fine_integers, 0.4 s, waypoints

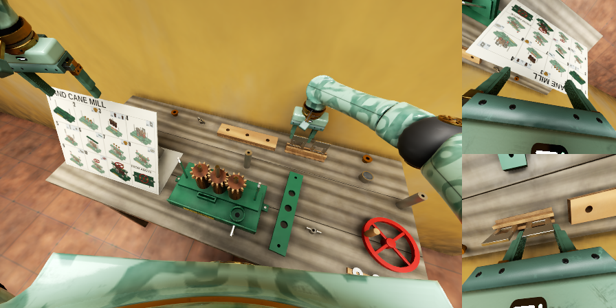R 592 -237 83, -2 -1 -100, 27 96 -2, 55. L 484 426 340, 15 1 -99, -1 100 1, 110. Base. Camera 125 5 621, 57 4 -82, 6 -100 0
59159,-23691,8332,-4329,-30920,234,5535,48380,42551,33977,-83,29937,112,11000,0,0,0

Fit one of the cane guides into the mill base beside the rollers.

58762,-22954,14363,-4330,-30887,175,4535,48348,42577,33992,-83,29932,113,11000,-17,-5,-1
